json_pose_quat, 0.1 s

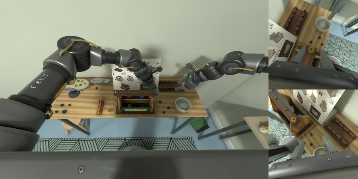R 535 -308 1044, 25 44 -87, 87 -50 0, 62. L 521 -150 1033, 7 -51 -86, -99 -13 0, 52. Base. Camera 124 -2 1555, 60 0 -80, -1 -100 0
{"right": {"position": [0.535, -0.308, 1.044], "rotation": [0.131, -0.836, -0.484, -0.224], "gripper": 0.062}, "left": {"position": [0.521, -0.150, 1.033], "rotation": [0.176, 0.724, -0.636, 0.201], "gripper": 0.052}, "base": [0.000, 0.000, 0.000]}

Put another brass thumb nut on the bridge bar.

{"right": {"position": [0.534, -0.308, 1.045]}, "left": {"position": [0.504, -0.129, 1.052], "rotation": [0.139, 0.805, -0.539, 0.208]}}
